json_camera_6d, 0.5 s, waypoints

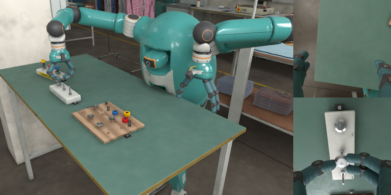R -394 -85 1201, -1 90 43, 76 -27 59, 17, tips 0 -19 129, 12 15 130, -12 15 130. L 175 11 893, -2 90 43, -74 -30 60, 126, tips 0 75 145, 12 -74 147, -12 -74 147. Camera 531, 2 -90 -43
{"right": {"position": [-0.394, -0.085, 1.201], "rotation": [-0.645, -0.335, 0.686, 0.764, -0.272, 0.585], "gripper": 0.017, "thumb": [0.000, -0.019, 0.129], "index": [0.012, 0.015, 0.130], "middle": [-0.012, 0.015, 0.130]}, "left": {"position": [0.175, 0.011, 0.893], "rotation": [-0.670, 0.309, -0.675, -0.742, -0.302, 0.599], "gripper": 0.126, "thumb": [0.000, 0.075, 0.145], "index": [0.012, -0.074, 0.147], "middle": [-0.012, -0.074, 0.147]}}

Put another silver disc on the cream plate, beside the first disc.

{"right": {"position": [-0.393, -0.075, 1.204], "rotation": [-0.643, -0.337, 0.687, 0.765, -0.270, 0.584], "gripper": 0.013, "thumb": [0.000, -0.017, 0.128], "index": [0.012, 0.013, 0.130], "middle": [-0.012, 0.013, 0.130]}, "left": {"position": [0.174, 0.011, 0.893], "rotation": [-0.670, 0.309, -0.675, -0.742, -0.301, 0.599], "gripper": 0.126, "thumb": [0.000, 0.075, 0.145], "index": [0.012, -0.074, 0.147], "middle": [-0.012, -0.074, 0.147]}}
